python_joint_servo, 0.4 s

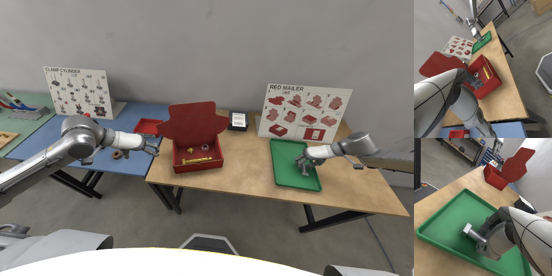R joints 56 74 -105 72 -18 48 60, 542 -443 19, 0 0 -100, 15 99 0, 14, tips 17 38 132, 25 69 135, 6 69 134, -11 45 62. L joints -3 67 -7 139 75 -63 -27, 437 319 152, 16 6 -98, -34 94 0, 104, tips 9 10 133, 25 -111 135, 7 -113 135, -11 -43 71. Torso joints 777. Base. Head 6 50. Camera 130 8 671, 64 7 -77, 11 -99 0
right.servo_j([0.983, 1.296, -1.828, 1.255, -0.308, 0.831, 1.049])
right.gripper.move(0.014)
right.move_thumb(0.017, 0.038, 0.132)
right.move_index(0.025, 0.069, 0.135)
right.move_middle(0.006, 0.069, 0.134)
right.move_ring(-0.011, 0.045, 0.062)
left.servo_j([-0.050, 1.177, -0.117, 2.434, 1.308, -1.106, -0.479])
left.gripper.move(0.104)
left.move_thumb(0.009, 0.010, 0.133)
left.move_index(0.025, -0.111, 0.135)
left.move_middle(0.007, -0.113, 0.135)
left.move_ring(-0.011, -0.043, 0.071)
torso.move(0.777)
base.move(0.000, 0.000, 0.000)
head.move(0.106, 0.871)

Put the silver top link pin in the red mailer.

right.servo_j([0.993, 1.308, -1.831, 1.268, -0.317, 0.831, 1.059])
right.gripper.move(0.000)
right.move_thumb(0.018, 0.053, 0.127)
right.move_index(0.024, 0.060, 0.133)
right.move_middle(0.007, 0.060, 0.131)
right.move_ring(-0.011, 0.047, 0.060)
left.move_index(0.025, -0.113, 0.135)
left.move_ring(-0.011, -0.044, 0.071)
